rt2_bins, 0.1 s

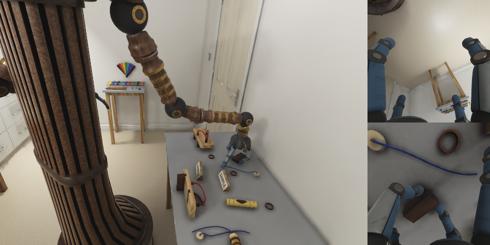R 600 -564 19, 0 0 -100, 19 98 0, 43, tips 0 -30 179, 143 0 160, 0 33 179, -141 0 162. L 239 424 164, 23 26 -94, -87 48 -8, 195, tips 0 110 179, 110 0 179, 0 -110 179, -110 0 179. Base. Camera -421 -852 757, 73 51 -45, 60 -80 6

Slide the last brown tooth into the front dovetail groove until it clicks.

0 128 128 128 128 128 128 219 128 128 128 127 128 129 128 128 128 128 128 128 128 128 128 128 128 128 0 128 128 128 128 128 128 128 128 128 128 128 128 128 128 128
